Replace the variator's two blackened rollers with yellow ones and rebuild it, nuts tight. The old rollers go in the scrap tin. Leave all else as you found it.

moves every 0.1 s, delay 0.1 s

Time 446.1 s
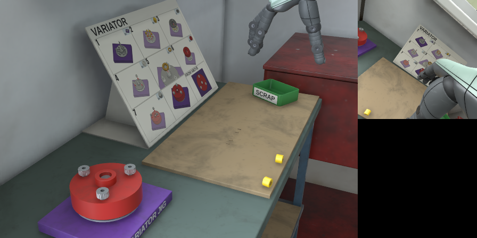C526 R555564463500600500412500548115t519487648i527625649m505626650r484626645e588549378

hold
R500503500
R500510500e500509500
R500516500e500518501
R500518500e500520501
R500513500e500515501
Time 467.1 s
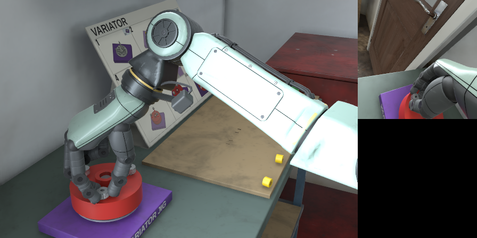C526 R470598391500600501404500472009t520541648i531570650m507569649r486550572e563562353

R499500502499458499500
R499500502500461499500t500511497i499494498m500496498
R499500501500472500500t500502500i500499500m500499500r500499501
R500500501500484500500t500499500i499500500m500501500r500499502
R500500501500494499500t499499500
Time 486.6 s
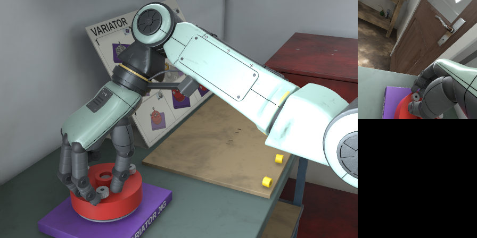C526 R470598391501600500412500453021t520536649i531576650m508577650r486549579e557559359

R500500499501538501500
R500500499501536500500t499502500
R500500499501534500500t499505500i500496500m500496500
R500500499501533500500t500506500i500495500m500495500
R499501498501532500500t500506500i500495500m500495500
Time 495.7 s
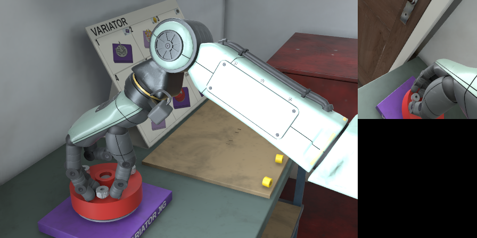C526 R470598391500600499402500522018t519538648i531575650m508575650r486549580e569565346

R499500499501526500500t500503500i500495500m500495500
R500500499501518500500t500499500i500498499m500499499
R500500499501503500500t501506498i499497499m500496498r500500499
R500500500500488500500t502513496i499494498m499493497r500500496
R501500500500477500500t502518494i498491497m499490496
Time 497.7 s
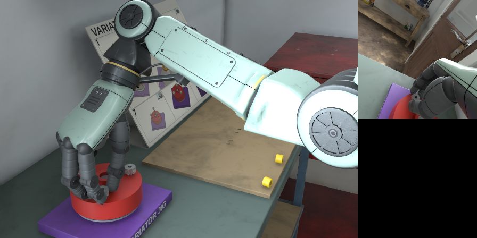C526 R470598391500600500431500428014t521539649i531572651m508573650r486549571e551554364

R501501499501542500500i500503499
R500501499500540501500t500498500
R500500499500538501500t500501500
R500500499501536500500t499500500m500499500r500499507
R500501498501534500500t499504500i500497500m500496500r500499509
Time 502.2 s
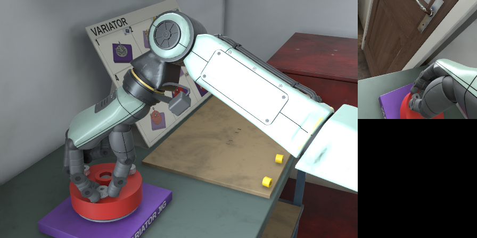C526 R470598391500600501402500480009t521542648i531570649m508572649r486549572e566563350

R499499501500459500500
R498500501500457499500i499494498r500501497
R498499501499461499500t499510497i499496499m500496498r500500499
R498499501499472500500t500502500i500499500m500499500r500500501
R498499501500484500500t500499500i500501500m500501500
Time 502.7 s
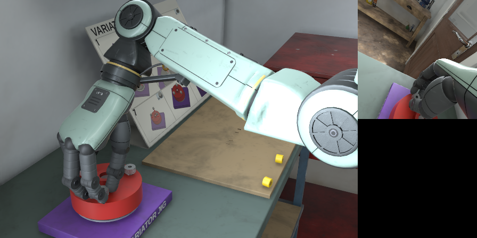C526 R470598391500600500441500419010t521542648i531571649m508572649r486550569e551554364

R499499500500493500500
Rt499500500i500501500m500501500
Rt499500500i500501500m500502500
Rt499499499i500502499m500502500
R500500500500503499500
R500500500500510499500
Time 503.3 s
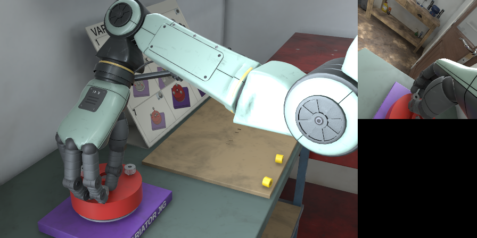C526 R470597391499600500450500414015t521539649i531573649m508574649r486550570e547552367

R500501500500521500500
R501500499500533500500
R502500498500540500500t499497501i500505502m501501501r500499506
R501500498501541501500t499502500i499502501m500499500r500499509
R500500498501541501500t500507499i499499500m500497499r500499504
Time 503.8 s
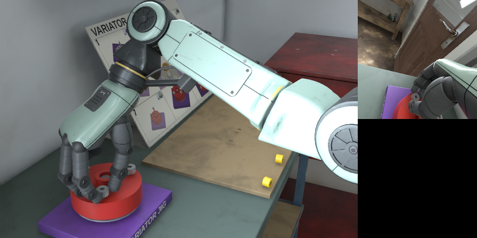C526 R470597391501600500416500446018t521538648i531575649m508575649r486550571e557559359

R500500499500538501500t499499500i500499500m500501500r500500505
R500500499500536500500i500501501m500501501
R500500499501534500500i500499501m500498501r500500503
R500501499501533500500t500498501i500496500m500496500
R499501498501532500500i500494500m500495500
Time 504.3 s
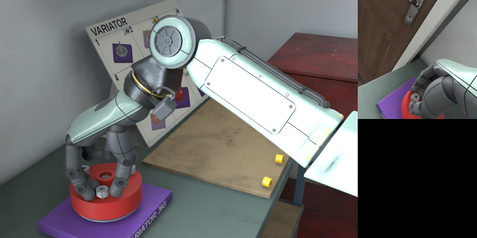C526 R470597391500600499401500515019t519537648i531577650m508575650r486549580e569565346

R499500498501525500500i500494500m500498500
R500500499501517500500i500495500m500500499
R501500500500504500500i500494500m500500499
R501500500500489500500t501507499i500497499m500496499r500500499
R501500500500477500500t502514496i499494497m500492497r500500496
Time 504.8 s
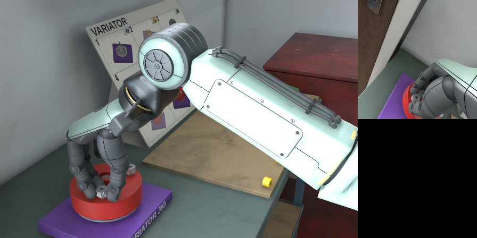C526 R470597390500600500414500551016t519536649i531570651m508573650r486549580e572565342

R501501500500471500500t502520494i498491496m499489496
R501500500500468500500i498490496r500500496
R500500501500466500500m499490496r500500497
R500500501500465500500m500490496r500500497
R500500501500464500500r500500497
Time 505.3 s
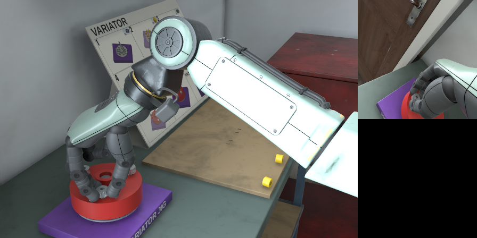C526 R470598391500600500400500500009t520541648i531569650m507570650r486549575e568564348

R500500501499461499500r500501497
R500500501499459499500
R500500502499458500500t499516495r500501497
R500500501500461500500t499510497i499495498m500495498r500500499
R499499501500472499500t500502500i500499500m500499500r500499501
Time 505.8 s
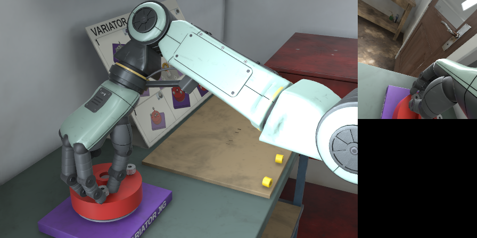C526 R470598391499600500427500431009t521541648i531568650m508570650r486550571e554557362

R499499501499487499500t500499500i500501500m500501500
R500500501500504499500
R500500500500519500500t499499500i499501500m500501500
R501500499500533500500m500501500
R501500499500541500500t500497500i500503500m500503500
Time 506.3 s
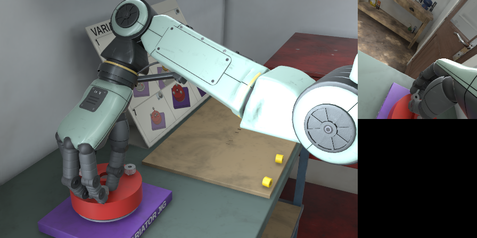C526 R470597391500600500436500423013t521539648i532571650m508572650r486549572e551554364

R500500499500542500500i500503499m500503499
R500501499501540500500
R500501499501537501500t499500500i500503500m500502500r500500502
R500500499501536501500i499501500r500500508
R500500499501535500500t499504500i499497500m501497500
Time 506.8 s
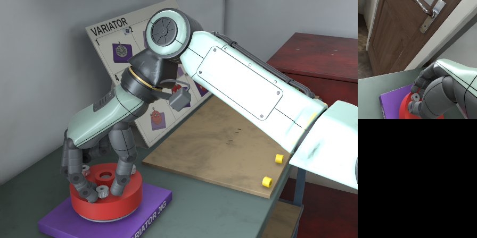C526 R470597391500600500401500489019t521536648i531574649m508575649r486549572e566563350

R500500499501533500500t499505500m501496500
R500500499501531500500i500496500m500495500r500500502
R500501499500525500500t500501500i500501500m500495500
R499501499500517500500t501505499i500499500m500498499r500500499
R500500499501503500500t502512496i499495498m500495497r500500496
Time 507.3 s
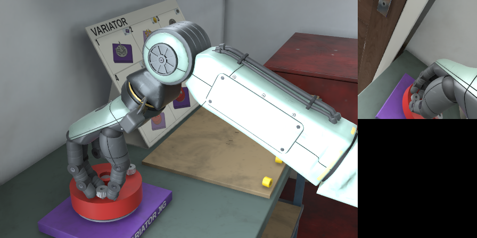C526 R470597391500600499412500547013t519540649i531572650m508572650r487549580e571565342

R500500499501489500500t503519493i499492497m499493495
R500500500500478500500t503516495i499493498m499493497r500500496
R500499501500471500500t503516495i499493498m499492497r500500497
R499499501500468500500t502516495r500500497
R499499501500467500500t501516495r500501497
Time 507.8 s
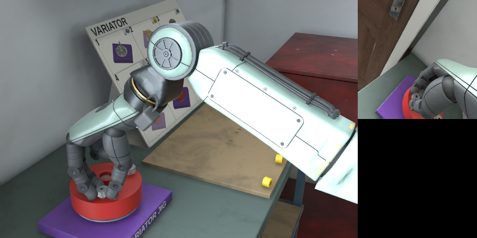C526 R470597391500600500403500525010t521542648i531571649m508571649r487549575e571565344

R500499501499466500500r500501497
R499499501499464500500
R499499500500461500500t500516495i498492498r500501497
R499499500500459500500
R499498501499458499500
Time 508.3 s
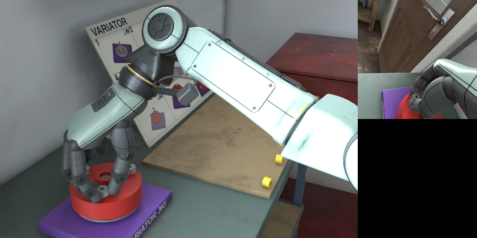C526 R470597391499600501409500458010t521542648i531571649m507570649r486550571e561561356

R499498501499461499500t499517494r500501498
R499498500500472499500
R499498500500484499500
R499496500
hold
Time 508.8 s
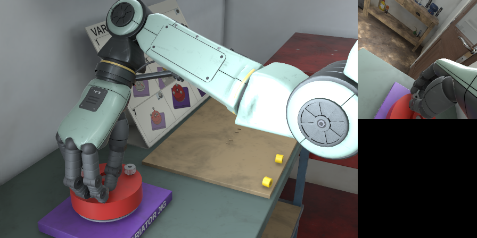C526 R470597391500600500449500414010t520542648i530571650m507571649r486551568e547552367

R499496500500500500500
hold
hold
R499499499t499510497i499495498m500496498
R499501499t500502500i500499500m500499500
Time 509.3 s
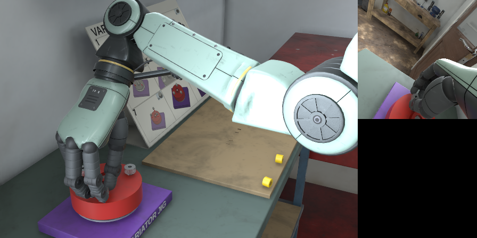C526 R470597391500600500450499413010t520542648i531571650m507571649r486551567e547552367

Rt500499500i500501500m500501500
hold
R500501500i500501500m500502500
Rt500500499i500502500
Rt500498500i500504500m500504500
R500500500500502500500t499497500m500503500
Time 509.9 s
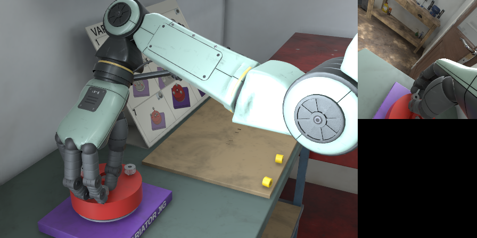C526 R470597391500600500450500413014t521539649i531573650m507573650r486551567e547552367

R500500500500509500500m500502500
R500500500500519500500r500499503
R501500499500531500500r500498507
R502500499500539500500m501501500r500497508
R501500498500541500500r500498508
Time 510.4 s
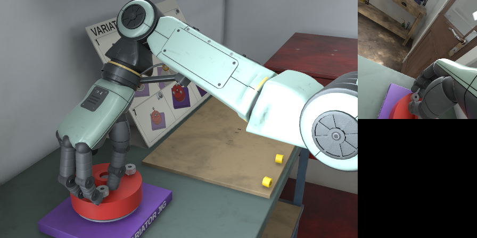C526 R470597391500600500427500431020t520537648i531576650m507575650r487550570e553556362

R500500498501541500500r500499505
R500501499501539500500r500500504
R500500499501536501500
R500500499501534501500t499502500i500496500m500497500
R500500499500533500500t499504500i500494500m500495500
